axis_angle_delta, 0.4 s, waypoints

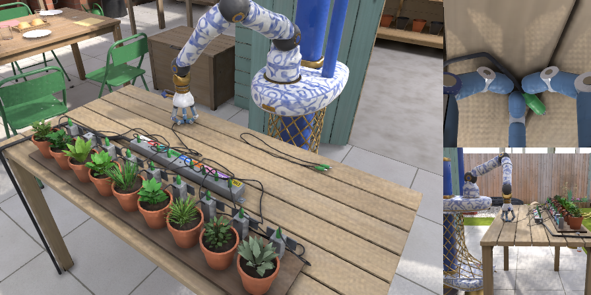R 398 -265 -1, 2 0 -100, -96 27 -2, 10, tips 0 -13 132, 12 7 132, -10 6 132. Base. Camera 1261 596 736, -64 -50 -58, -60 80 -1

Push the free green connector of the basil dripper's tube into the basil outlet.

position: 0.0 0.0 -0.2; gripper: 0.2; thumb: 0.0 0.7 0.0; index: 0.2 0.0 0.1; middle: 0.6 -0.4 0.0
base: 0.0 0.0 0.0
